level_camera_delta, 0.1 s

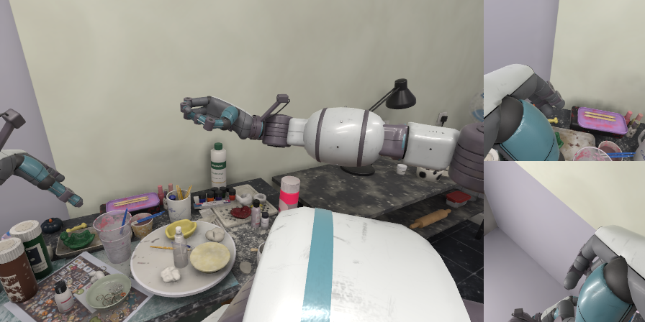R -116 146 594, -62 -4 -78, -74 -27 61, 7, tips 24 38 133, 26 78 136, 9 54 93. L -391 297 517, 43 77 48, 74 0 -67, 112, tips 21 8 153, 30 -124 155, 6 -124 155. Camera 551, 1 39 92, 100 -2 0

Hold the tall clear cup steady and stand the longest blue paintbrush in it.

R500500500500500500499t500500500i500499500m500500499 L491469490500500500499t500500500i500500500m500501500
